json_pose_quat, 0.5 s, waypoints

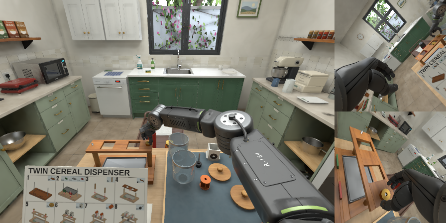R 710 -238 200, -2 -1 -100, 99 13 -2, 40, tips 12 13 104, 20 66 105, 5 66 105, -8 34 55, -18 33 50. L 572 330 455, 36 -11 -93, -79 50 -36, 16, tips 13 -25 105, 20 -53 105, 5 -54 106, -8 -34 55, -18 -33 50. Base. Head -28 27. Camera 135 -42 670, 79 -41 -46, -47 -88 0
{"right": {"position": [0.710, -0.238, 0.200], "rotation": [0.007, -0.660, -0.751, 0.009], "gripper": 0.040, "thumb": [0.012, 0.013, 0.104], "index": [0.020, 0.066, 0.105], "middle": [0.005, 0.066, 0.105], "ring": [-0.008, 0.034, 0.055], "little": [-0.018, 0.033, 0.050]}, "left": {"position": [0.572, 0.330, 0.455], "rotation": [0.131, -0.483, 0.855, -0.138], "gripper": 0.016, "thumb": [0.013, -0.025, 0.105], "index": [0.020, -0.053, 0.105], "middle": [0.005, -0.054, 0.106], "ring": [-0.008, -0.034, 0.055], "little": [-0.018, -0.033, 0.050]}, "base": [0.000, 0.000, 0.000], "head": [-0.485, 0.476]}

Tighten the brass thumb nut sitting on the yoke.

{"right": {"position": [0.712, -0.239, 0.192], "rotation": [0.002, -0.501, -0.865, 0.002]}, "left": {"position": [0.573, 0.331, 0.455], "gripper": 0.017, "thumb": [0.013, -0.024, 0.105], "middle": [0.005, -0.053, 0.106], "little": [-0.017, -0.032, 0.049]}, "head": [-0.482, 0.479]}
